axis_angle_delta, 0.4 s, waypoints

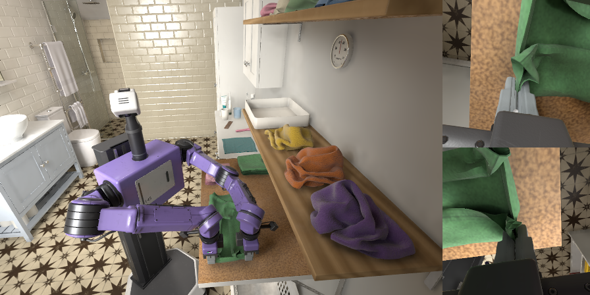R 483 -85 898, -2 3 -100, 61 -79 -4, 6. L 590 0 898, -3 3 -100, -61 79 4, 5. Base. Camera 837 -496 1647, -51 72 -47, 83 56 -3

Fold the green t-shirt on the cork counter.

right position: -1.9 1.7 4.9; rotation: 0.86 0.52 0.03 1.0; gripper: 0.4
left position: -1.9 1.7 4.9; rotation: 0.83 0.55 0.13 0.8; gripper: 0.2
base: 0.0 0.0 0.0
